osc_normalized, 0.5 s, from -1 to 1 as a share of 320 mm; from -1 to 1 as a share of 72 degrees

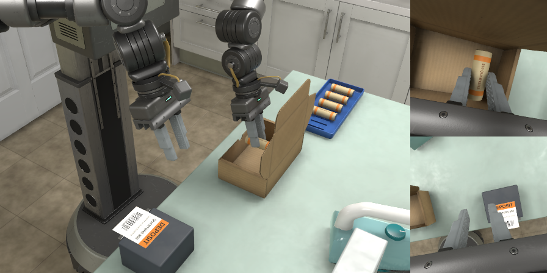R 568 -366 274, 34 2 -94, 7 -100 0, 30. L 577 -66 106, 35 -8 -93, 7 -99 12, 24. Base. Camera 1031 -893 863, -47 62 -62, 80 60 0

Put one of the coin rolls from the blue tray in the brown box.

[0.000, 0.000, 0.000, 0.000, 0.000, 0.000, 0.45, -0.001, -0.060, -0.002, -0.012, 0.000, 0.001, 0.78, 0.000, 0.000, 0.000]
